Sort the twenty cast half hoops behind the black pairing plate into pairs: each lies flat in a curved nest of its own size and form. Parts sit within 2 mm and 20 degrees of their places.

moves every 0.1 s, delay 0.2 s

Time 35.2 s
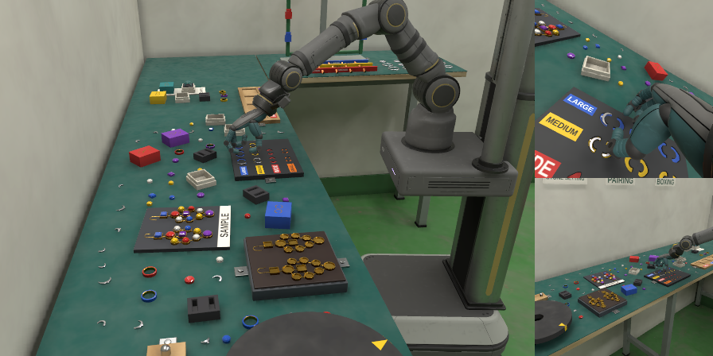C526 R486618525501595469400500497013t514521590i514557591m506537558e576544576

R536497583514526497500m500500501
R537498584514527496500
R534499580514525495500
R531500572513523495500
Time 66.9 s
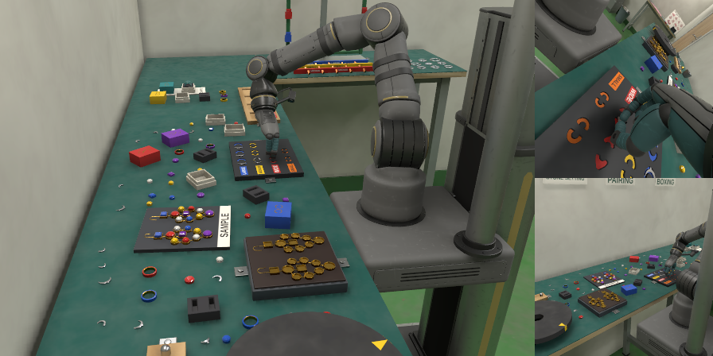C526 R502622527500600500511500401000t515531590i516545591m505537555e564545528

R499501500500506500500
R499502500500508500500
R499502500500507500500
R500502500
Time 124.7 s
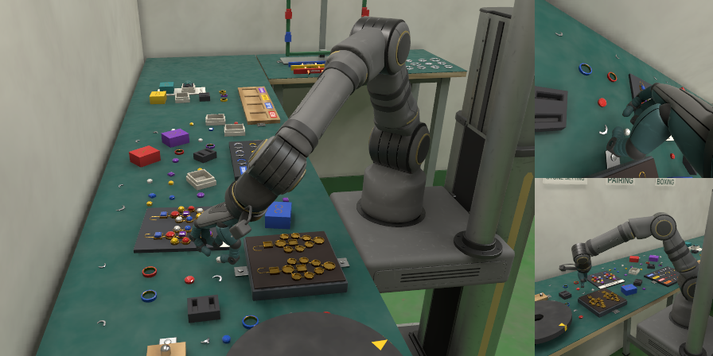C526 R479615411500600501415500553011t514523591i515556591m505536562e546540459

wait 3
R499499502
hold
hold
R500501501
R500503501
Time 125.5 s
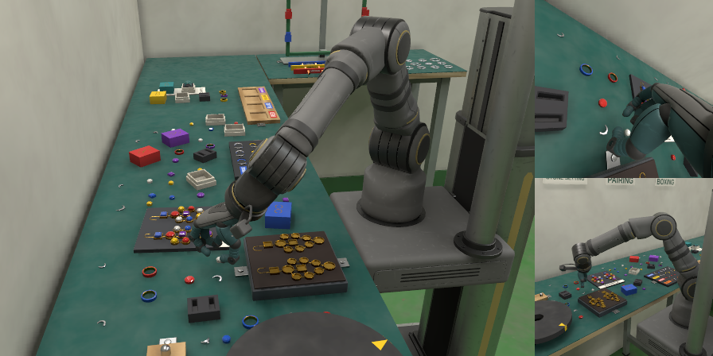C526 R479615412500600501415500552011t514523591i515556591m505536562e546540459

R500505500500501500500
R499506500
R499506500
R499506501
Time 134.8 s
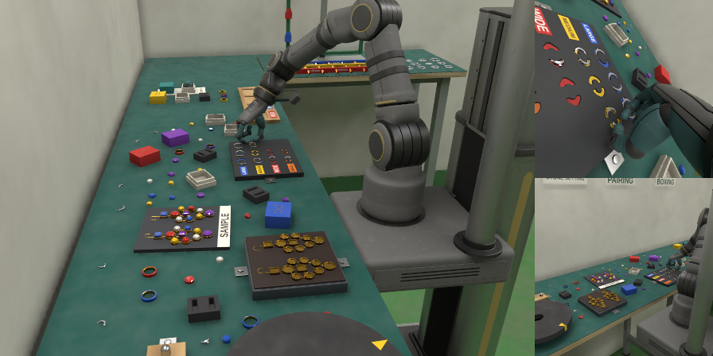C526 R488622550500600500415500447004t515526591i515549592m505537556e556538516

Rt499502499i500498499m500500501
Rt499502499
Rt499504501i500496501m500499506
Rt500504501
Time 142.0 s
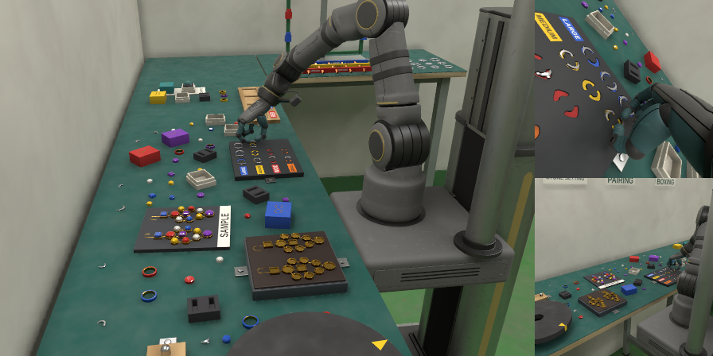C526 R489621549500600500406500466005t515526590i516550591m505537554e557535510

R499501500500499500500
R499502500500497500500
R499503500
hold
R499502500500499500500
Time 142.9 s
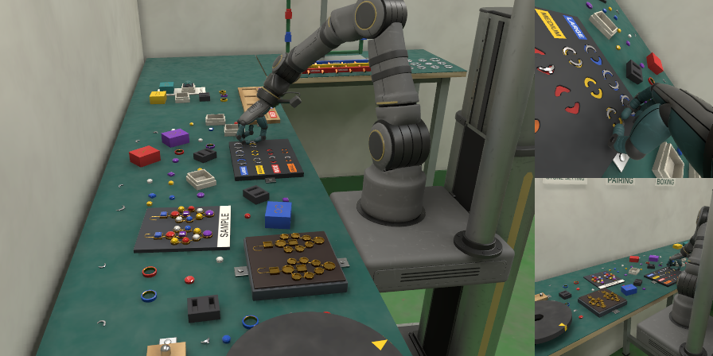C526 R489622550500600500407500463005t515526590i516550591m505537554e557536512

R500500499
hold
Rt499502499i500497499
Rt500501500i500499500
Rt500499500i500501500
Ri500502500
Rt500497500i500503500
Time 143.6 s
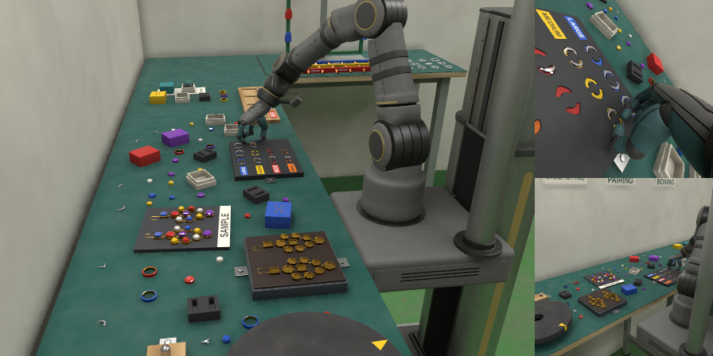C526 R489622549500600500407500463005t515526590i515550592m505537554e557536512

Rt500497500i500505500m500499503
hold
hold
hold
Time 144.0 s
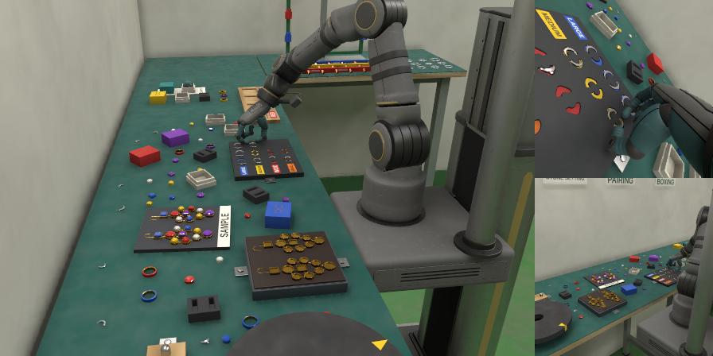C526 R489622549500600500407500463009t515523590i515553591m505537556e557536512

hold
R496495492500499500500t499500500i499500500m500500505
R491490483500498500500t499501500
R483482467500495500500
R476477453500493500500t500501500
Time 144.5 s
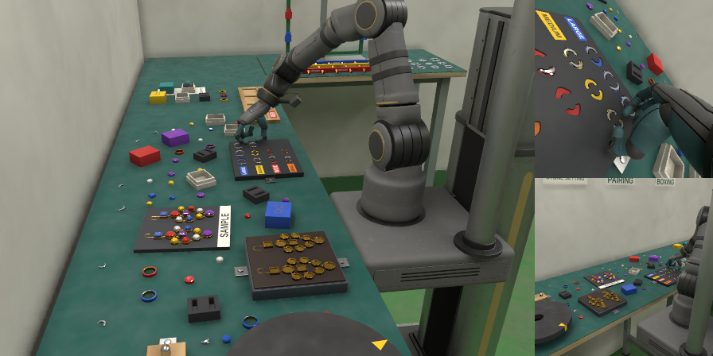C526 R489622548500600500407500462010t515523590i515555591m505536559e557536511

R470477439500491500500
R466481430500490500500
R464488425500490500500
R463495423500489500500
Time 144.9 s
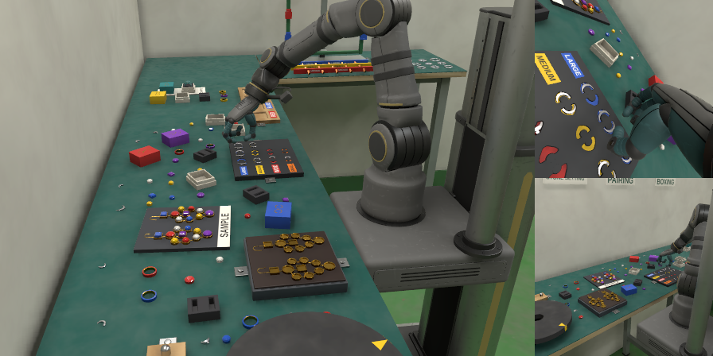C526 R481615533500600500411500455009t514523590i514555591m505536562e557533504

R463498423499489500500
R463500423499489500500
R462500423499489500500
R462500423500489500500
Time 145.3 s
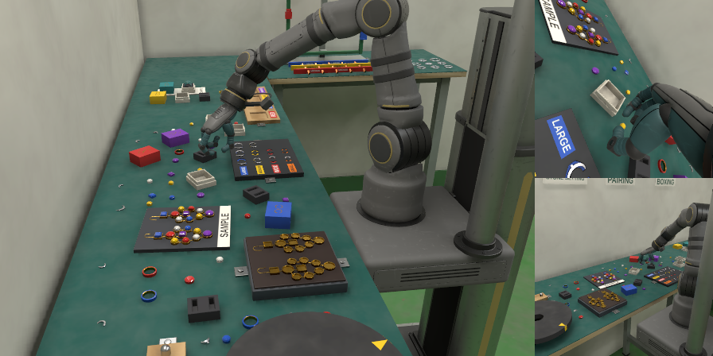C526 R469613508500600500417500445009t514524590i514555591m505536562e555532498

R462499423500489500500
R463499422500489501500
R463499423500489501500
R463500423499489501500
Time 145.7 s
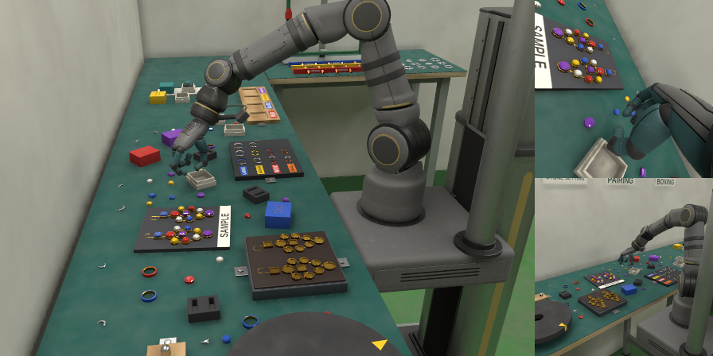C526 R457613483501600501424501435009t514524590i514555591m505536562e548534499

R462500423499489500500
R462500423499489500500
R462500423500489500500
R463501424500490501500
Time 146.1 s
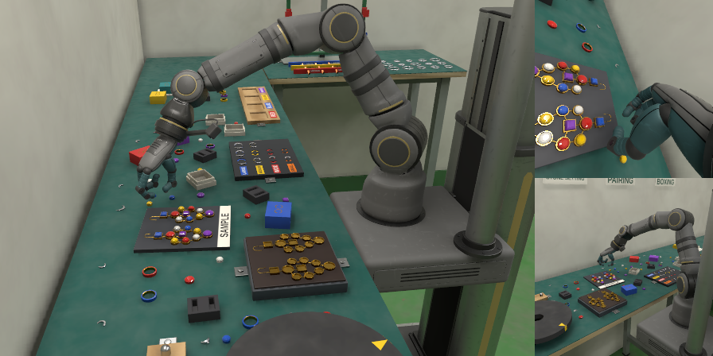C526 R445613458501600500433501426009t514524590i514555591m505536562e534540497

R466505429500490501500
R469509437500491501500
R475516450500493501500
R482521465500495501500
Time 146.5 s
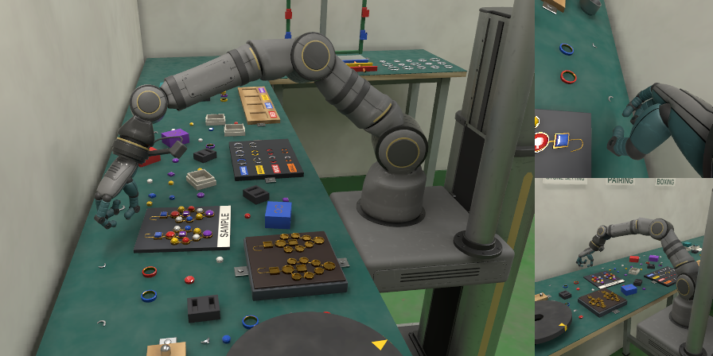C526 R434613433501600500442501418009t514524590i514555591m505536562e519552487

R490521480
R495517492
R498510498
hold
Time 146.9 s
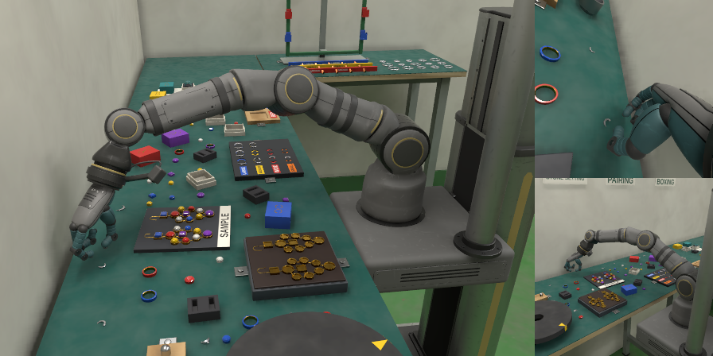C526 R428620421501600501447501415009t514524590i514555591m505536562e511565477

hold
hold
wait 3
R501499501
hold
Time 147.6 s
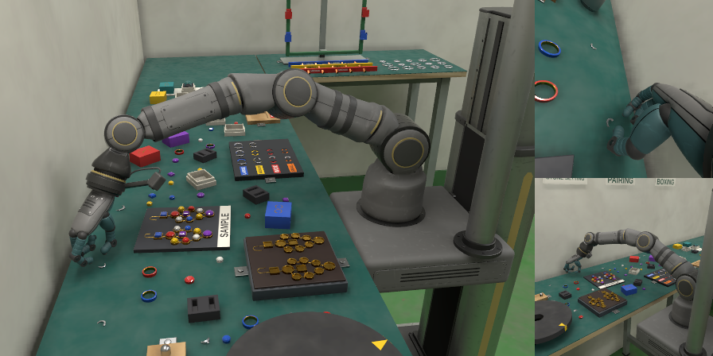C526 R428622421500600501447501415009t514524590i514555591m505536562e510566476

hold
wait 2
R501500501
R502502500499499500500
R503503499
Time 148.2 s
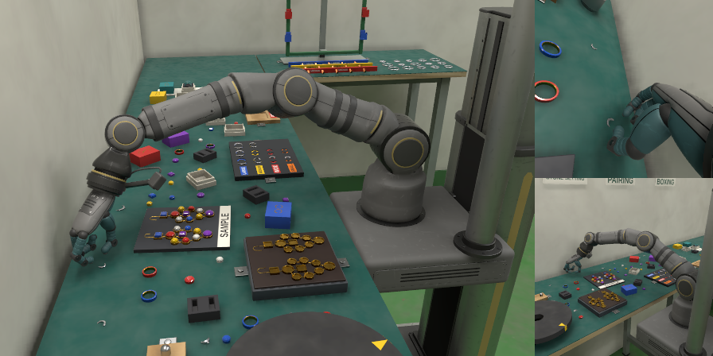C526 R428622421500600501447501415009t514524590i514555591m505536562e510566477

R504504498
R504505497500499500500
R503505498
R502505499500499500500
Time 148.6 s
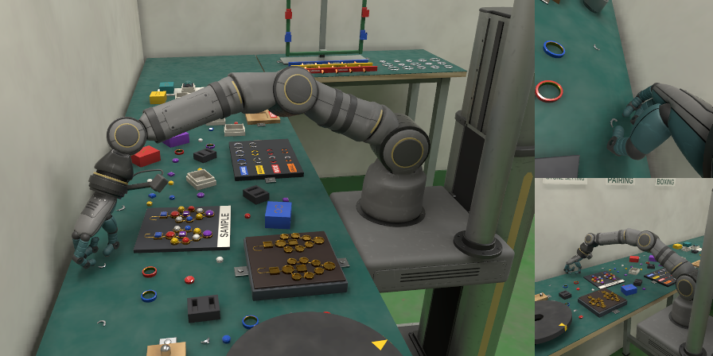C526 R429623420500600500448500415009t514524590i514555591m505536562e510566477

R501505500
R500506500
R500506500
R500505500
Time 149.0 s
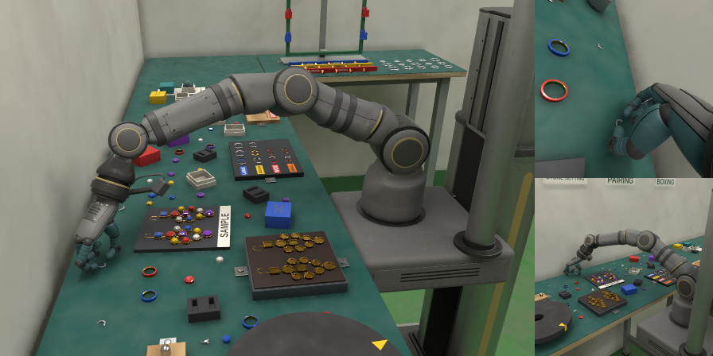C526 R429625420500600500449500414009t514524590i514555591m505536562e510566477

hold
R500499501
Ri500500501
hold
hold
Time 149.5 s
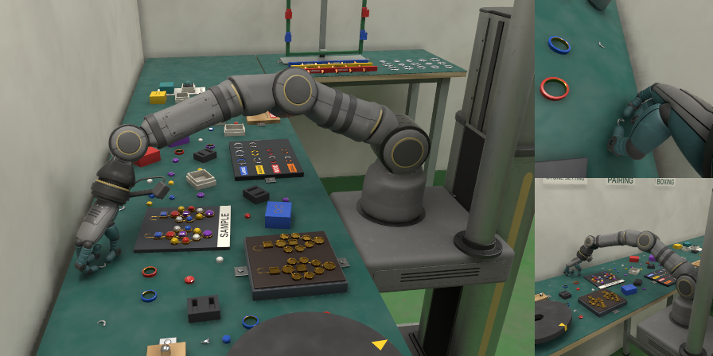C526 R429626420500600500449500414009t514524590i515555591m505536562e510566477

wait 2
Rt500503500i500496500
Rt500505500i500495500
hold
Ri500495500
Ri500495500
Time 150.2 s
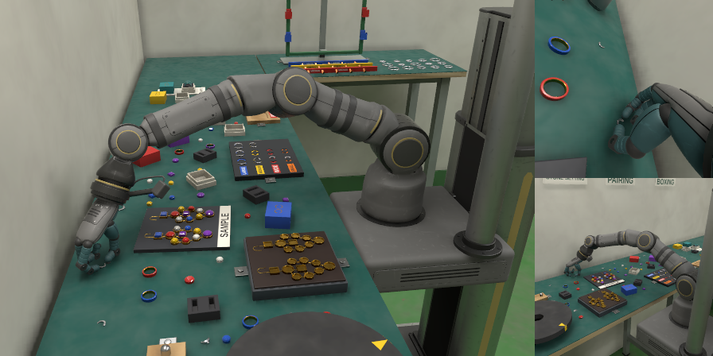C526 R429625420500600500449500414005t514527590i515552592m505536562e510566477

hold
Rt500499499i500499499
Rt501502498i501498498m500500498
Rm500500497
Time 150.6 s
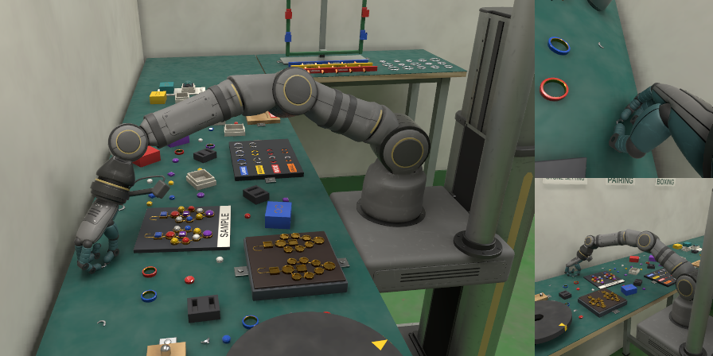C526 R429625420500600500449500414002t514527591i515549592m505536562e510566477

Rt501504499i501496499
Rt500503499i500497499m500500497
Rt500502499m500500497
hold
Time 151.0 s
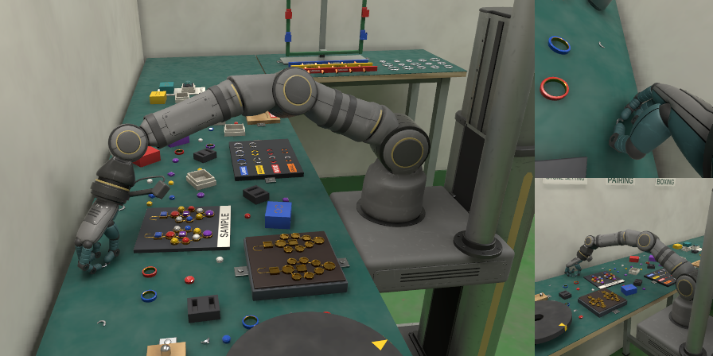C526 R429625420500600500449500414002t515527590i516549592m505536559e510566477

hold
R500496500i500498499
R500492501500501500500
R503484504500504500500
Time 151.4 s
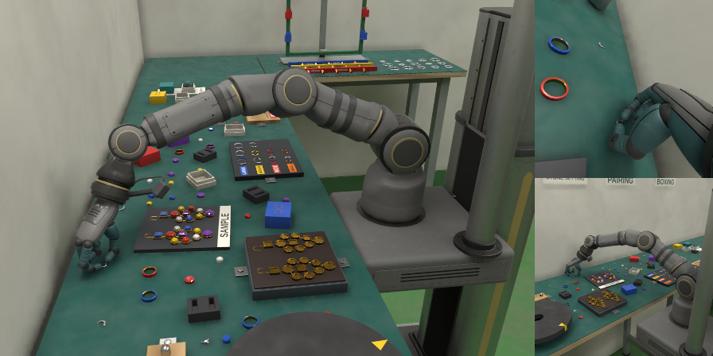C526 R429625420500600500449500414003t515527590i515548591m505536557e510566477

R507478510500509500500
R513474519500518500500
R519473528500526500500
R525477536500534500500
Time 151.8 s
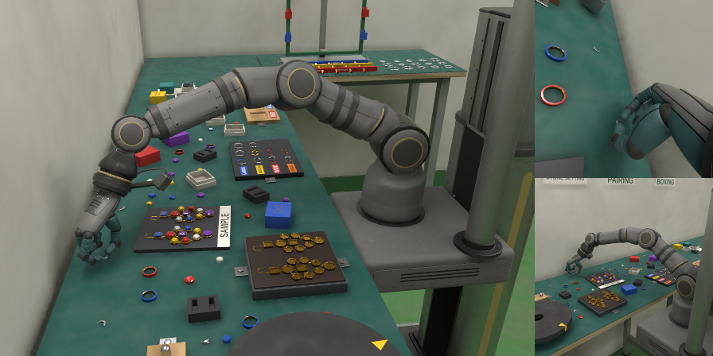C526 R430621421500600500444500417003t515527590i515548592m505536557e512563478

R528483542500539500500
R531490545500542500500
R531495547500543500500t500503499i500497499
R532498546500544500500t500504499m500501500
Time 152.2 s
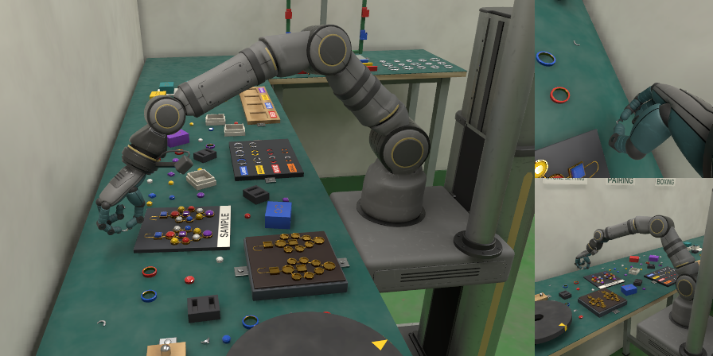C526 R438614433500600500417500444003t515527590i515548592m505536557e525546480

R531499546500544500500m500501499
R531499545500544500500t501505498i501496498
R531499546500544500500m500500498
R531500546501544499500i501495498
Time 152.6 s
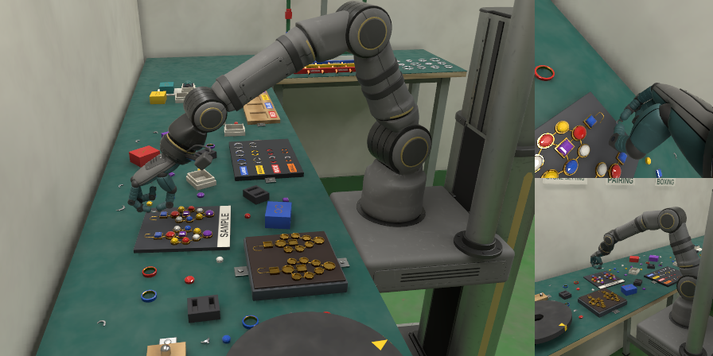C526 R448613447500600499401499489003t515527590i515549592m505537556e541536476

R531500546501544499500
R530500546501544499500
R530500546502544500500
R530500545502544500500
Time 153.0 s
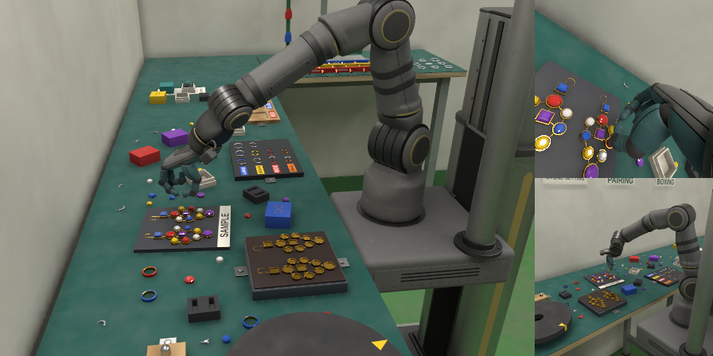C526 R459613462500600499407500537003t515527590i515548592m505537554e551533477

R531500545502544499500
R531499545501544499500
R531499546501543499500
R531499546501543499500
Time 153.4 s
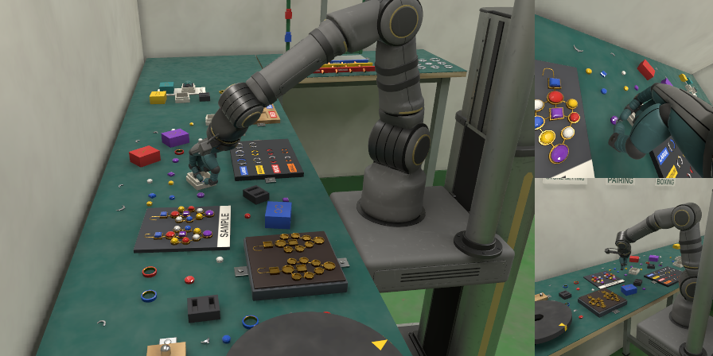C526 R469613477499600499436500577003t515527590i515548592m505537554e555532479

R531499546501544499500
R531500545501544499500
R531500545501544499500
R531500545501544499500
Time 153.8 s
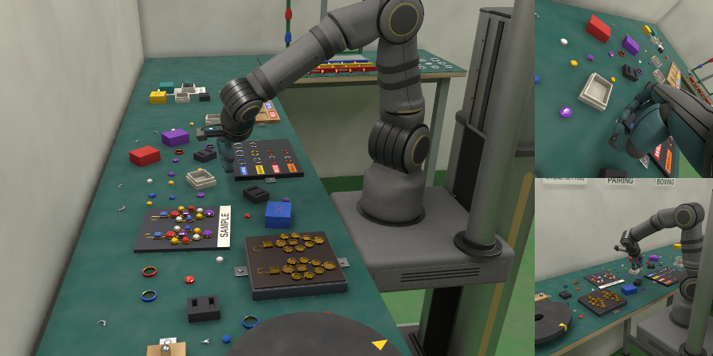C526 R479613492499600499480501598003t515527590i515548592m505537554e556531481

R531500545501543499500
R531500545500543499500t500504498
R530500545500543499500t500503499
R530499545500543499500i500497498m500500501
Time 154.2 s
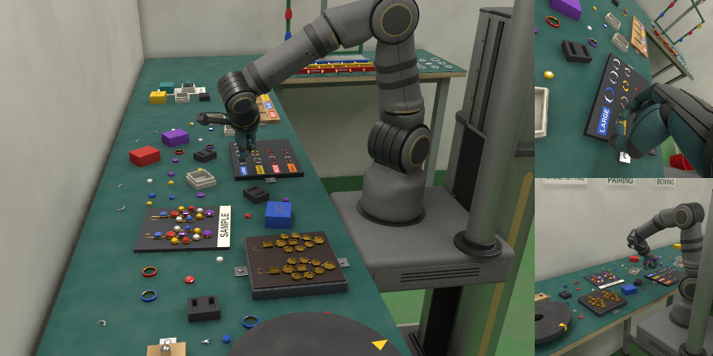C526 R489613506499600500529500596003t515527590i515548592m505537554e555531482

R531500545500543499500
R531503545500543500500m500500502
R531508544500543500500
R528515542501540500500
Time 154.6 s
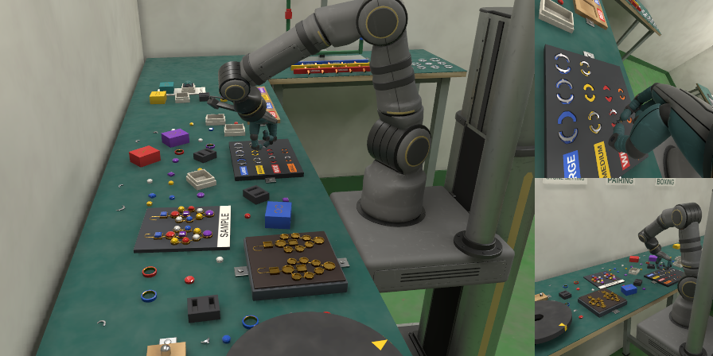C526 R499613521500600500570500571003t515527591i515548592m505537555e552532483

R525519537501536499500
R520520530500528499500
R515516522500521500500i501496498
R509510513500512500500t500504498
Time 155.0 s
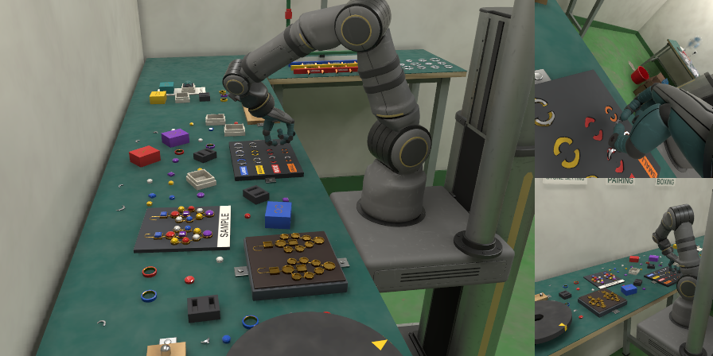C526 R508618534500600500594500534003t515527591i515548592m505537556e544535484

hold
Rt500503499i501497499
hold
hold
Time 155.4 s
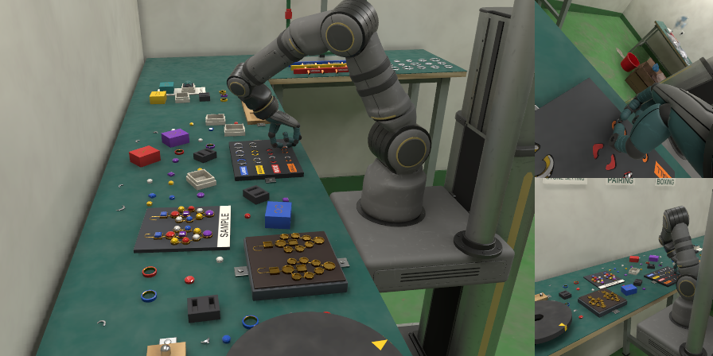C526 R511621539500600500598500520003t515527591i516548592m505537556e538537486

R499500500500500500500i500497498
hold
R499502500500501500500
R499503499500502500500
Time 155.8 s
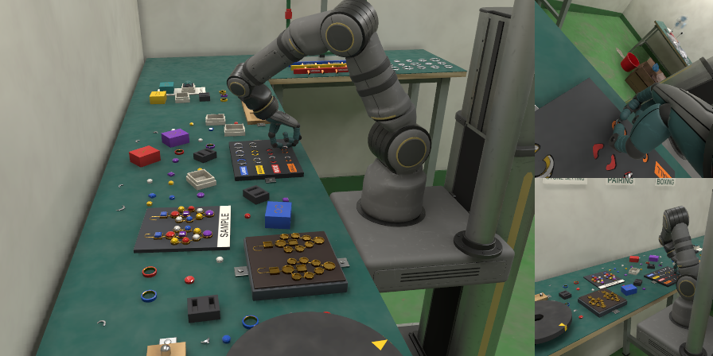C526 R511621539500600500598500520003t515527591i516548592m505537556e538537486

R499504499
R499503500500502500500
R500502500
hold
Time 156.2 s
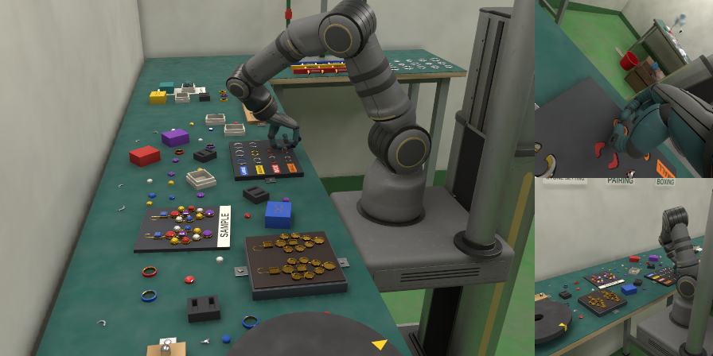C526 R511622538500600500598500518003t515527591i515548592m505537556e537538486

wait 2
R501500501
hold
Rt500502499i500498499
Rt500501500i500499500
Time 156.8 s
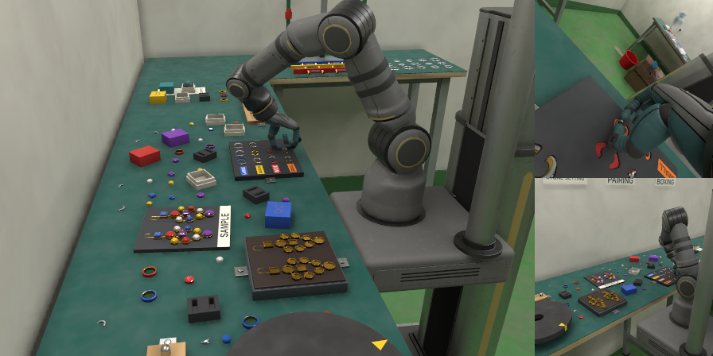C526 R511622539500600500599500517003t515527591i515548592m505537556e537538486

Rt500499500i500501500
Rt500498500i500502500
Rt500497500i500503500
Rt500497500i500503500
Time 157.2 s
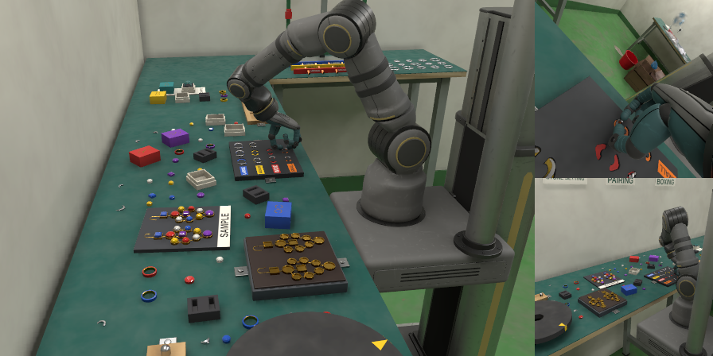C526 R511622539500600500599500517003t515526591i515548592m505537556e537538486

Rt500495500i499507500m500500501
Rm500500503
Rm500500504
Rt499500500m500500504
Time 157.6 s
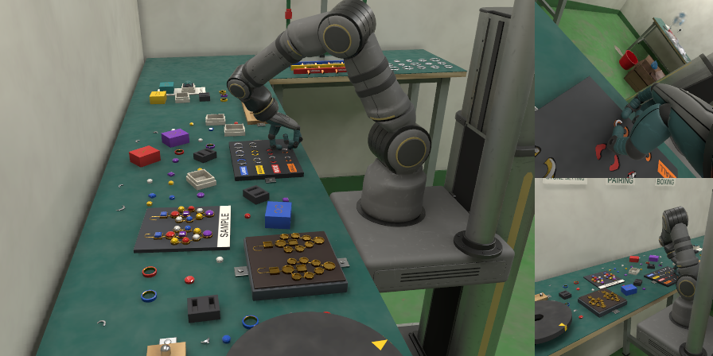C526 R511622539500600500599500517008t515523591i515551592m505537557e537538486

Rt500502500m500500503
Rm500500502
hold
hold
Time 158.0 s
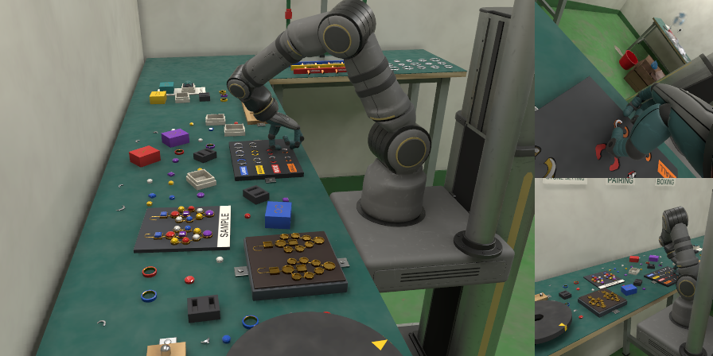C526 R511622539500600500599500517011t514522591i515556591m505537561e537538486

hold
hold
R499500499
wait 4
R499498500t500501499i500499499
R499495500t500503499i500496499m500500498
R499492500t500503499m500500497
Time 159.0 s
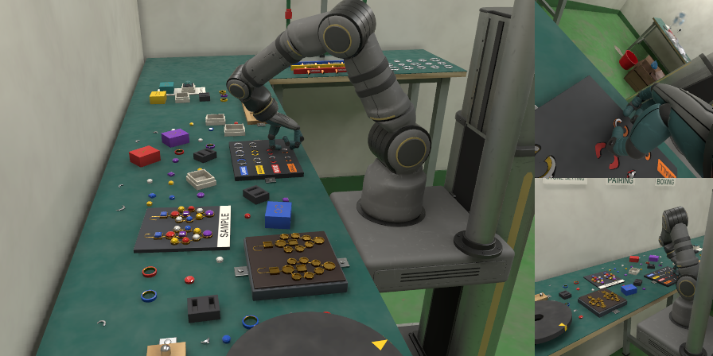C526 R511622538500600500599500517011t514523591i515556591m505537562e537538486

R500491500t500503499
Rt500499501i500502501m500500502
Rt500498501
hold
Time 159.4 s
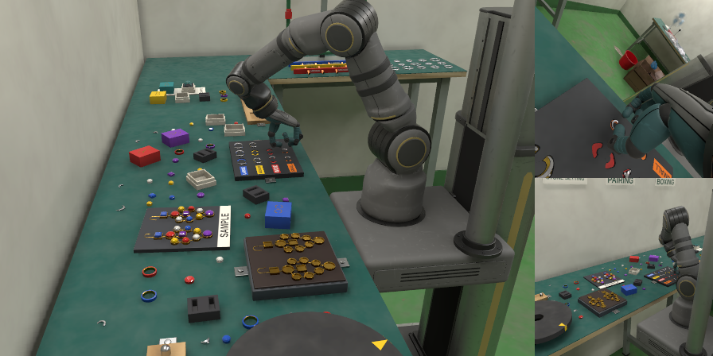C526 R511620538500600500599500517006t515526590i515553591m505537559e538537486

hold
B500501500
B500508501
B499522502
R500499498 B498539502
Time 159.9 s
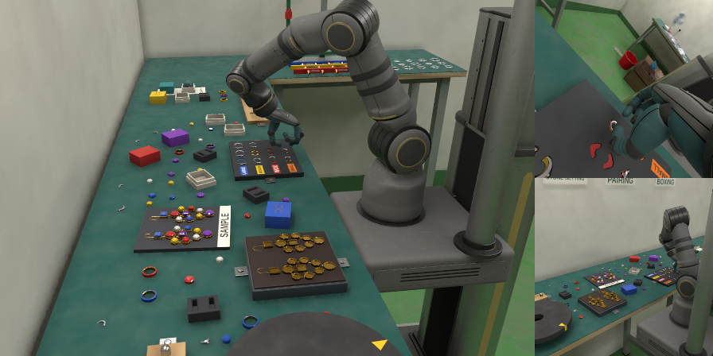C526 R511620538500600500599500517009t514524591i515555592m505537562e538537486

B497551503
B497558504
B497560504
B497556504
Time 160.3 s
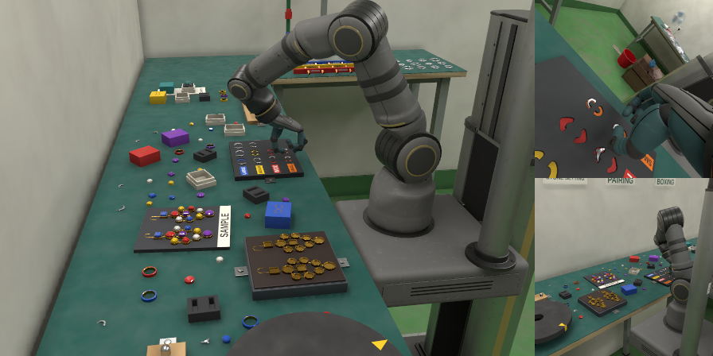C526 R513620524500600500598500518010t514524591i515555592m505537562e541537472

B498547503
B499534502
B499518501
hold
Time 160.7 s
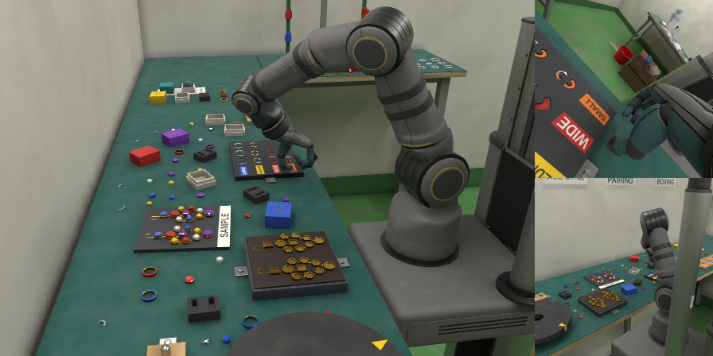C526 R517619501500600500598500519010t514524591i515555592m505537562e545537449

hold
hold
hold
hold
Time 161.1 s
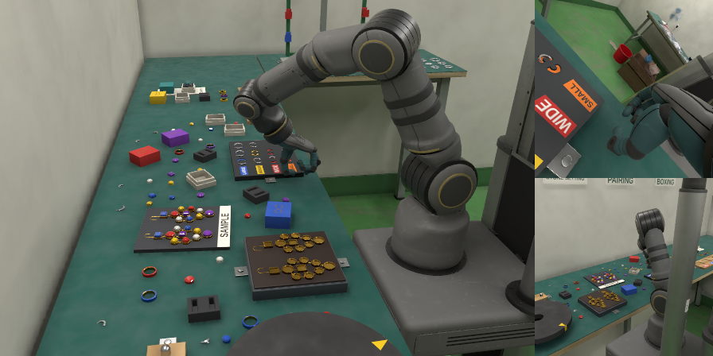C526 R518620497500600500598500519010t514524591i515555592m505537562e546537444

hold
R495497494500496500500
R489493485500490500500
R480487472500481500500
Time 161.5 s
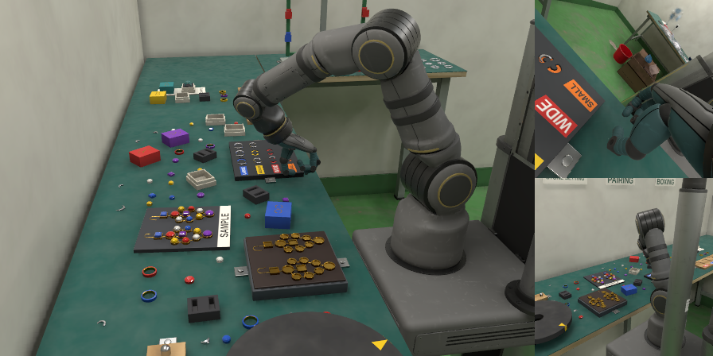C526 R518620497500600500598500519010t514524591i515555592m505537562e546537444

R471484460500473500500
R463484449500465500500
R457487441500460500500
R455491437500457500500
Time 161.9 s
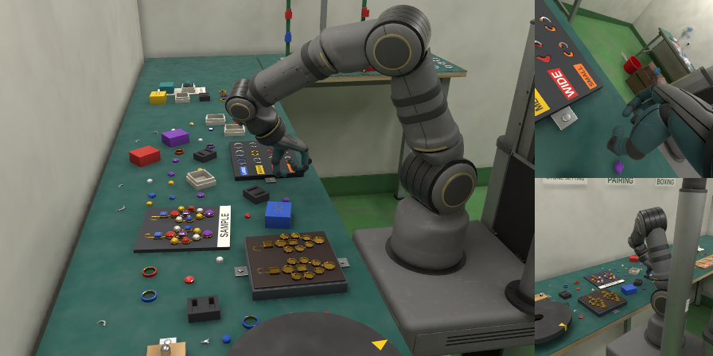C526 R511616487500600500592500540010t514524591i515555592m505537562e550535443

R454495436500456500500
R453498435500455500500
R453500435499455500500
R453501435499456500500
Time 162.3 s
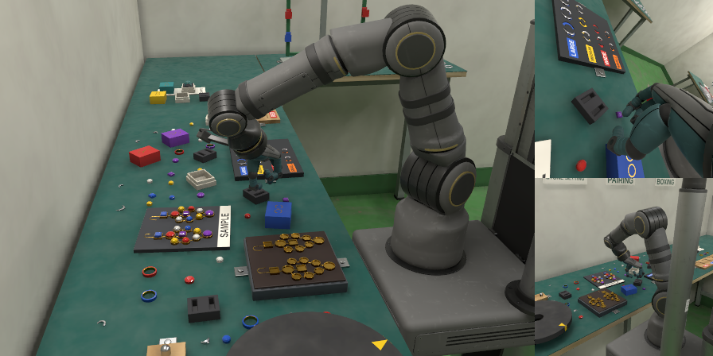C526 R497613467500600501563499578010t514524591i515555592m505537562e553534438

R453500435499456500500
R453500435499456500500
R453500435500455500500
R453500435500455501500
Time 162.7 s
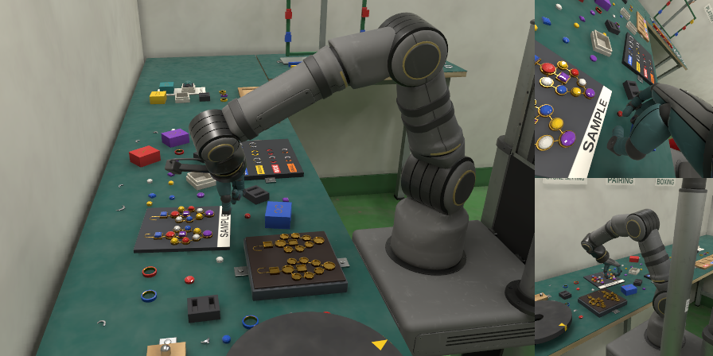C526 R481613446501600500518500598010t514524591i515555592m505537562e551536432

R453500435499455501500
R453500435499456501500
R453500436499456500500
R453504436499455501500
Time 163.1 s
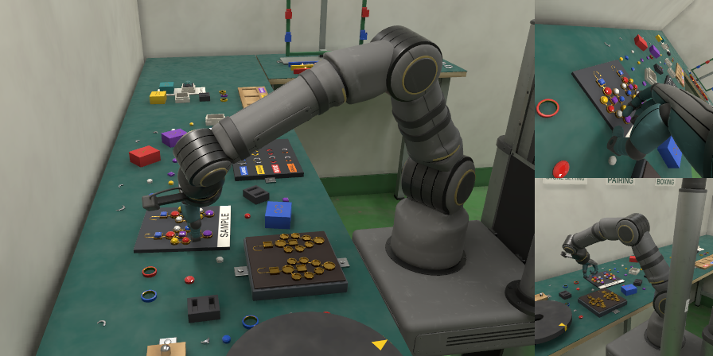C526 R466613424501600500468500595010t514524591i515555592m505537562e548540425

R453509437499456501500
R456516441499458501500
R460520447499463501500
R468520459499470501500
